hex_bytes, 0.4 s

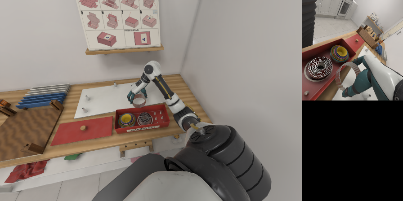R -73 489 446, 0 100 1, -91 0 -41, 88, tips 14 -4 125, 24 101 126, 6 98 125, -10 42 56, -22 42 51. Base. Camera 608, 1 75 66, 100 -2 0

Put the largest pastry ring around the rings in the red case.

B728238038058134503E4800800800800800800800800800800800800800800800800800800
